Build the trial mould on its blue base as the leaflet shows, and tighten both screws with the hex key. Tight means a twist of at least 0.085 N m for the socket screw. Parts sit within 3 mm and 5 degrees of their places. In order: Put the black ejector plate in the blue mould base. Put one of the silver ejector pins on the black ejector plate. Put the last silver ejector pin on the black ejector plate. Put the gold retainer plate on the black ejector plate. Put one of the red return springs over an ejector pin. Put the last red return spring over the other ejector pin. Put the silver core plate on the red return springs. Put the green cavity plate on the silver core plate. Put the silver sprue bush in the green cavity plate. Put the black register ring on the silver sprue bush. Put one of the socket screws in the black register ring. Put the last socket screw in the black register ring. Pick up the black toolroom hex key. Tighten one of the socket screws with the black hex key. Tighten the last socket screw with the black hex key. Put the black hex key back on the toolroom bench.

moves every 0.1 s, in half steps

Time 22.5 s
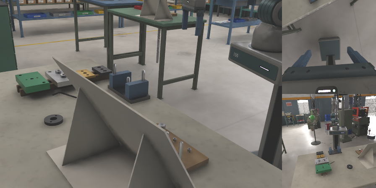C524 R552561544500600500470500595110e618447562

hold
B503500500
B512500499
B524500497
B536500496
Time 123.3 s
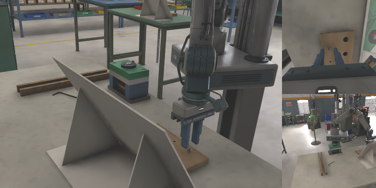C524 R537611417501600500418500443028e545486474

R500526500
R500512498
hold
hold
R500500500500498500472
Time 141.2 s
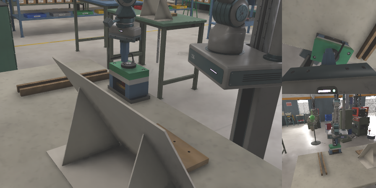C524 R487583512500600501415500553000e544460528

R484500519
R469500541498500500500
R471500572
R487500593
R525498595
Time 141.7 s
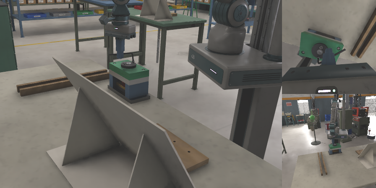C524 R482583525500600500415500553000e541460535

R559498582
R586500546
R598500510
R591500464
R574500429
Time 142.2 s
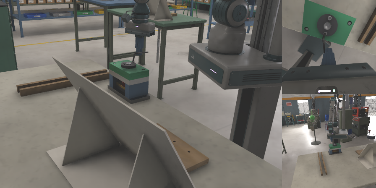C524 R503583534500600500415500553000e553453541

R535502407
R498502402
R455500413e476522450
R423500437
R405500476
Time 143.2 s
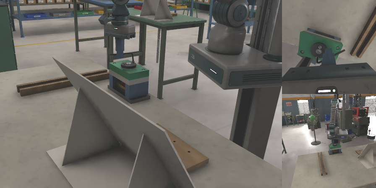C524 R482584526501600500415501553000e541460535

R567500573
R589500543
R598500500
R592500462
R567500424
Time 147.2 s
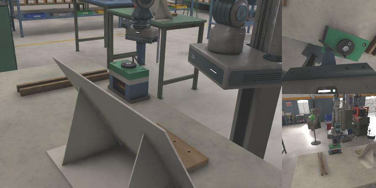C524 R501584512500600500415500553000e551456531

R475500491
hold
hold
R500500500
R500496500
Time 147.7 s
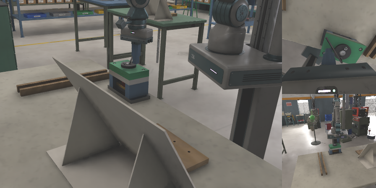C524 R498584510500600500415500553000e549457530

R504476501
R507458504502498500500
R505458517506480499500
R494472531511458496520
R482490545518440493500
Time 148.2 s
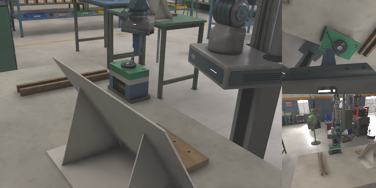C524 R498576513501600504408499540003e554454533

R481504551520432494500
R486520540515446495500
R493530525511468496500
R496534511506486499500
R499530504
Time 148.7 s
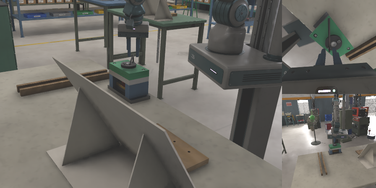C524 R495581522501599516400500502020e548457532

R502520500
R500508500500500500480
hold
hold
hold
hold
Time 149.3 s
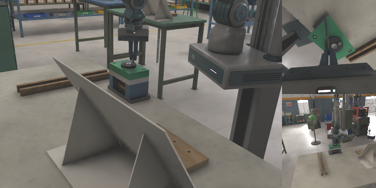C524 R495584522501599516400500501004e547458531

hold
R498500502491532502500e500500500
R496500501485564503500
R495500503483578505500
R495500503484576507500
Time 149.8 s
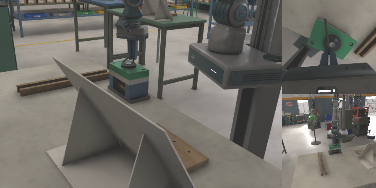C524 R494584523503600505410501543004e546457532

R497500504488572508500
R498500502493568507500
R498500502497564504500
R498500502500560502500
R498500502500552502500
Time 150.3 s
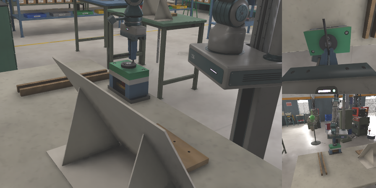C524 R494584523500600500447500585004e548457532

R498500502500542502500
R498500502498526500500
hold
hold
R498500500500486502500
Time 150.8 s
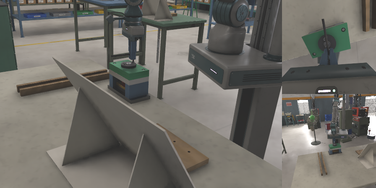C524 R494584523501600500460500591005e548457531

R498500500500474502500
R498492500498478500500
R496484499
R487478493500504502500
R479480483502512500500
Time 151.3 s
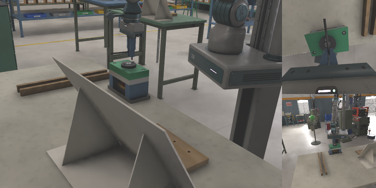C524 R492581522500600499452500587004e549456532

R462490474502520500500
R455500470500524500500
R470504479500516500500
R489502492500506500500
R500500498
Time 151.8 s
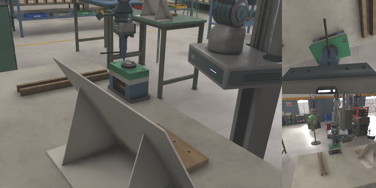C524 R485580517500600500463500593004e546459528

hold
hold
R500504500
R500508500498502498500
R500510500
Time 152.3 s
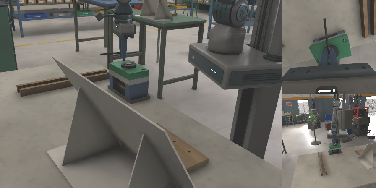C524 R485581517501600500464501593004e545459528

R500510502
R502508502
R500506500
R500504500
hold
hold
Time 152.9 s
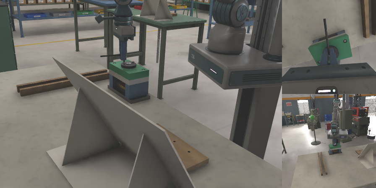C524 R485583517501600500464501593004e544460527

R500502500500500500518
hold
hold
hold
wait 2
R500474500
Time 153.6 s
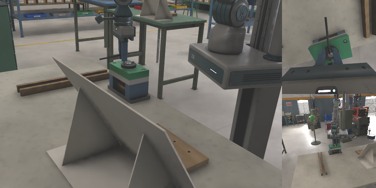C524 R485583517501600500464501593022e544460527

R498452498500494500500
R488458481500470500500
R473482462500446500500e492508490
R465502452500434502500
R469514453500436502478
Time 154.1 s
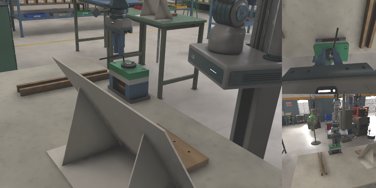C524 R481576510501600500436501577022e545460527

R481530472500458502500
R490542488500482500500
R498532498
hold
hold
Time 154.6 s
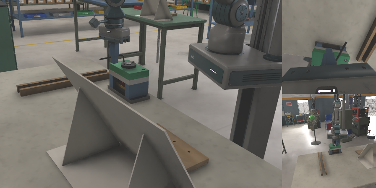C524 R478583507501600500422500563000e539464525

hold
hold
hold
R484500519
R469500543
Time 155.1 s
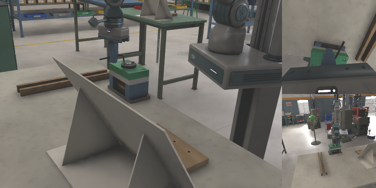C524 R476583509500600500422500563000e539464526

R472502574
R493500593
R532498594
R564500576
R590500539
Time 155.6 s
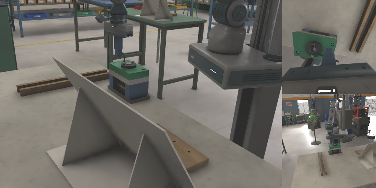C524 R482583530500600500423500563000e540461536

R600500502
R590500457500498500500
R568500426
R528500406
R490500402
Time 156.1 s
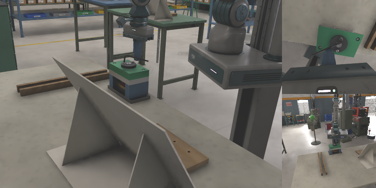C524 R499583515500600500422500563000e551455533

R448502418
R418500442e458536459
R403500484e448538477
R403500523
R423500566
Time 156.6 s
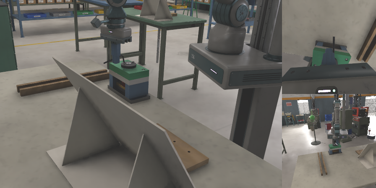C524 R477584509501600500422501563000e540464525

R453500590
R498500600
R536500593
R572500568
R593500533
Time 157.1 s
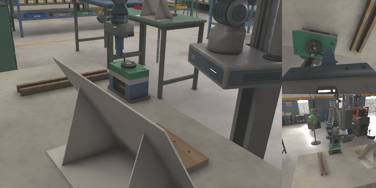C524 R483584530500600499422501563000e540460537

R599500488
R588500451
R557500420
R524500403
R479500406
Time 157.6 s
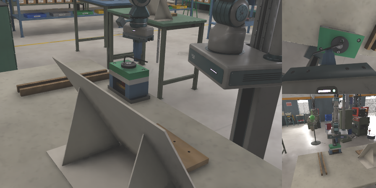C524 R499584513500600500422500563000e550455532

R441500420
R412500453
R400502490
R409500536
R428500571
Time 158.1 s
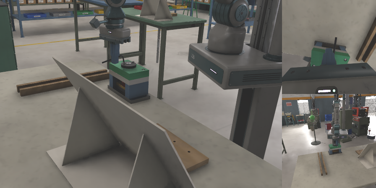C524 R477584510501600500422501563000e539464527

R464500593e483502535
R504500601
R547500587
R577498563
R596500522
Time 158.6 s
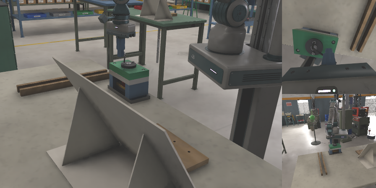C524 R485584531500600499422501563000e541460537

R598500481
R582500441
R552500415
R510500402
R470502406
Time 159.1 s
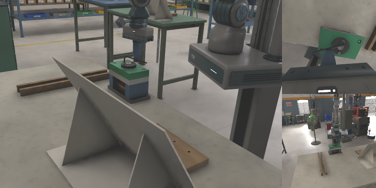C524 R498584512500600500422500563000e550456532

R433500429
R410500459
R401500504
R410500543
R437500577
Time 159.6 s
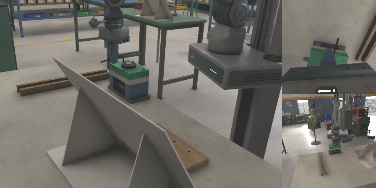C524 R476584511501600500422501563000e538464527

R472500596
R517500597
R552500584
R583500552e549464520
R599500516
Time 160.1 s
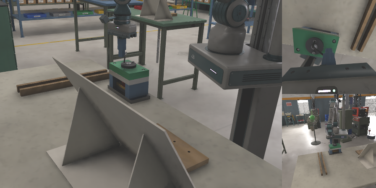C524 R486584530500600499422501563000e541460538

R594500470
R576500436
R541500410
R505500399
R469500412
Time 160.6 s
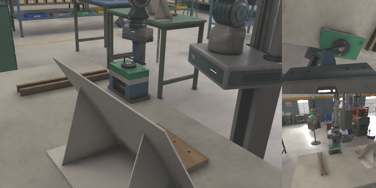C524 R498584511500600500422500563000e550456531

R446500436
R442500464
R453500482500500500500
R475500495
R492500498
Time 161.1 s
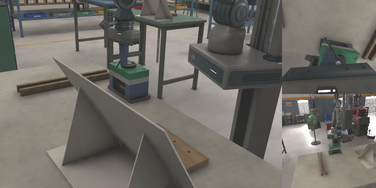C524 R487584504501600500422500563000e543462525

hold
hold
R504476501
R508454502500498500500
R505454515504482499500
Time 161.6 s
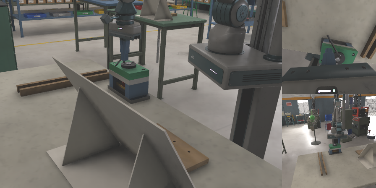C524 R488578504500600500421500561000e546459527

R497472532511462494520
R490492549516444491500
R491506555518436491500
R495520544516450493500
R497530524509472496500
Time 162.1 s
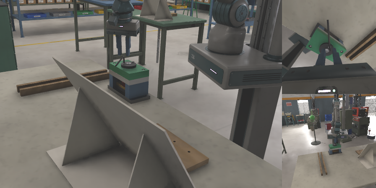C524 R486579515503599514402500521020e544460529

R498534508504488499500
R500530502
R500518500
R500510500500500500480
hold
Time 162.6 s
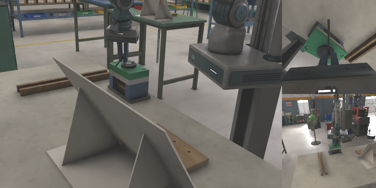C524 R486584516503599515402500517005e541462528

hold
hold
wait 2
R498500502493534503500
R497500504487566505500
R497500504484578507500e505494505
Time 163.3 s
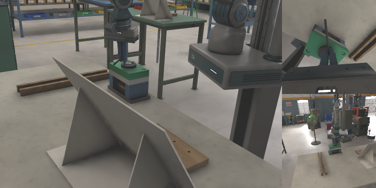C524 R486584516504599509408500539004e541462529

R497500504486576509500
R497500504490572508500
R497500504494568507500
R499500504497564504500
R500500502500560502500
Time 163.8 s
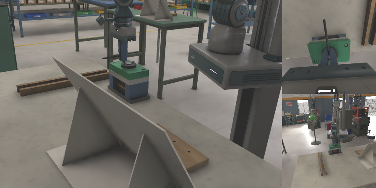C524 R485584517501600500449500586004e543461528

R500500502500552500500
R500500502500544500500
R500500500500528502500
hold
hold
